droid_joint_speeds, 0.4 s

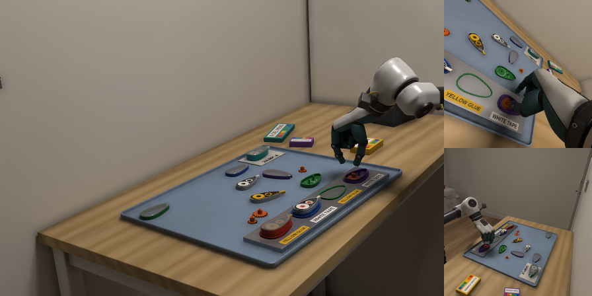R joints -19 20 122 -17 -93 77, 289 -395 62, 0 0 -100, 34 -94 0, 11, tips 15 28 124, 15 65 125, 6 44 71, -10 41 66, -21 39 59. Torso joints 387. Base. Camera 1170 617 546, -45 -84 -31, -86 50 -8

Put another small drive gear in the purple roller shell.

[-0.05, 0.81, -0.25, 0.70, 0.24, 0.44, 0.97, 0.001, 0.009, -0.001, 0.001, -0.012, -0.002, 0.000, 0.000, 0.000, 0.000, 0.000, -0.002, 0.000, 0.000, 0.000, 0.000, 0.000, 0.000, 0.000]
